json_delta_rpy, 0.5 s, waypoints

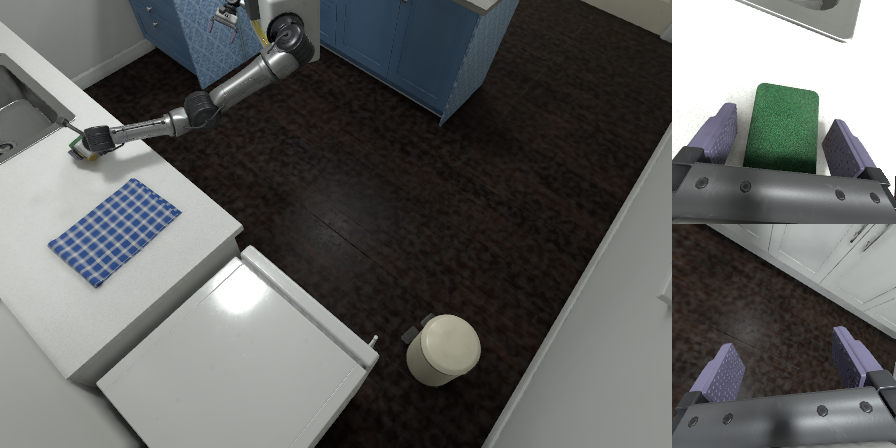R 169 -430 821, 61 43 -67, 78 -49 39, 94. L 792 142 940, 46 -62 -63, -80 -60 0, 92. Base. Camera 424 1322 2051, -23 -43 -87, -91 41 4

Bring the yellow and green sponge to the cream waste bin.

{"right": {"position": {"x": -0.1, "y": 0.1, "z": 0.0}}, "left": {"position": {"x": 1.0, "y": -2.5, "z": -3.3}, "rotation": {"roll": 0.0, "pitch": 0.0, "yaw": 0.6}, "grip": 0.53}}
